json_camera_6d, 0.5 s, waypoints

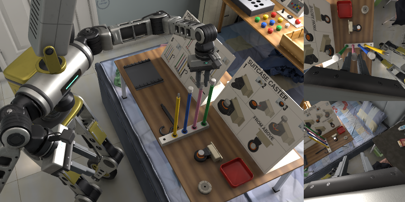R -160 162 777, 64 47 61, 7 75 -65, 38. L 194 -68 1167, 4 79 62, -99 13 -10, 19. Base. Camera 1455, 0 -65 -76
{"right": {"position": [-0.160, 0.162, 0.777], "rotation": [0.765, -0.459, -0.452, 0.066, 0.753, -0.655], "gripper": 0.038}, "left": {"position": [0.194, -0.068, 1.167], "rotation": [0.158, 0.604, -0.781, -0.987, 0.128, -0.101], "gripper": 0.019}, "base": [0.000, 0.000, 0.000]}

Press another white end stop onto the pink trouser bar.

{"right": {"position": [-0.159, 0.162, 0.777], "rotation": [0.766, -0.458, -0.451, 0.065, 0.753, -0.654], "gripper": 0.038}, "left": {"position": [0.195, -0.061, 1.175], "rotation": [0.168, 0.610, -0.774, -0.985, 0.130, -0.111], "gripper": 0.000}, "base": [0.000, 0.000, 0.000]}
